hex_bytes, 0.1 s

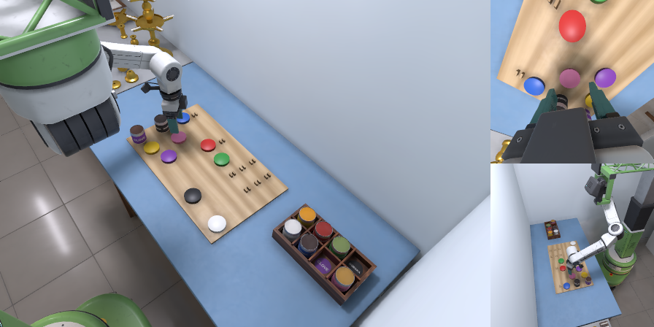R -220 836 851, 0 100 0, -7 0 -100, 64. Base. Camera 935, 2 78 63, 100 -3 0

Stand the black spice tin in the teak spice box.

71A75C80C80080080052F800800800
